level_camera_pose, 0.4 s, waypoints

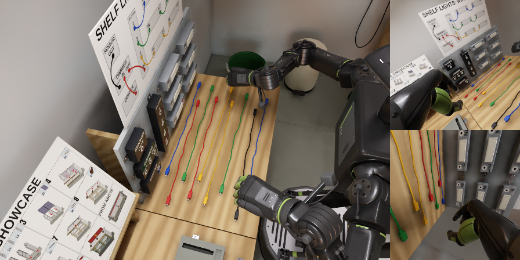R 126 935 959, 1 62 78, -100 0 1, 15, tips 15 25 124, 15 67 125, 6 44 75, -10 40 66, -22 39 60. L 97 721 340, -18 91 38, 78 37 -51, 15, tips 15 -25 124, 15 -67 125, 6 -44 75, -10 -40 66, -22 -39 60. Base. Camera 1066, -4 80 60, 100 5 0
R531734490501562578400500501015t500500500i500500500m500500500r500500500l500500500 L524680335482591538578537449015t500500500i500500500m500500500r500500500l500500500 B500500500

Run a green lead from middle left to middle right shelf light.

R530734492501564577400499502000t500508498i501491498m500500499r500501499l501500500 L517687343484595526578528445000t500489497i501511497m500500499r500499499l501500500
